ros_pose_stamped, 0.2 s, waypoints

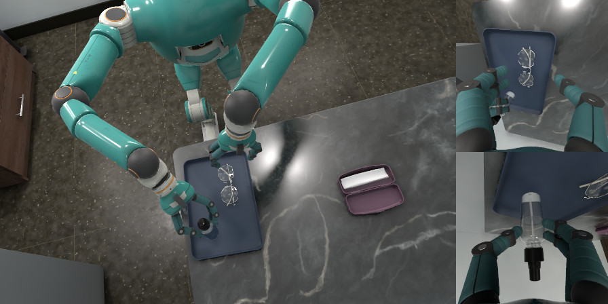R 777 -93 77, 57 37 -73, -53 85 1, 32, tips 0 -25 145, 12 24 146, -12 26 147. L 631 25 123, 0 -20 -98, 5 98 -20, 74, tips 0 46 146, 12 -45 147, -12 -45 146. Camera 980 51 893, -43 -4 -90, 21 97 -15
right_pose: {position: {x: 0.7767, y: -0.0925, z: 0.0772}, orientation: {x: -0.257, y: 0.895, z: 0.104, w: 0.349}}
right_gripper: {position: 0.0323}
right_thumb: {thumb_x: 0.0000, thumb_y: -0.0245, thumb_z: 0.1453}
right_index: {index_x: 0.0115, index_y: 0.0242, index_z: 0.1465}
right_middle: {middle_x: -0.0115, middle_y: 0.0256, middle_z: 0.1467}
left_pose: {position: {x: 0.6306, y: 0.0251, z: 0.1235}, orientation: {x: 0.025, y: 0.994, z: -0.102, w: 0.001}}
left_gripper: {position: 0.0744}
left_thumb: {thumb_x: 0.0000, thumb_y: 0.0462, thumb_z: 0.1457}
left_index: {index_x: 0.0115, index_y: -0.0452, index_z: 0.1466}
left_middle: {middle_x: -0.0115, middle_y: -0.0453, middle_z: 0.1464}

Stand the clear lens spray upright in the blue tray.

right_pose: {position: {x: 0.7765, y: -0.0923, z: 0.0756}, orientation: {x: -0.257, y: 0.895, z: 0.104, w: 0.349}}
right_gripper: {position: 0.0179}
right_thumb: {thumb_x: 0.0000, thumb_y: -0.0120, thumb_z: 0.1414}
right_index: {index_x: 0.0115, index_y: 0.0148, index_z: 0.1445}
right_middle: {middle_x: -0.0115, middle_y: 0.0129, middle_z: 0.1429}
left_pose: {position: {x: 0.5998, y: 0.0623, z: 0.1409}, orientation: {x: 0.025, y: 0.994, z: -0.102, w: -0.001}}
left_gripper: {position: 0.0751}
left_thumb: {thumb_x: 0.0000, thumb_y: 0.0466, thumb_z: 0.1457}
left_index: {index_x: 0.0115, index_y: -0.0457, index_z: 0.1466}
left_middle: {middle_x: -0.0115, middle_y: -0.0458, middle_z: 0.1464}
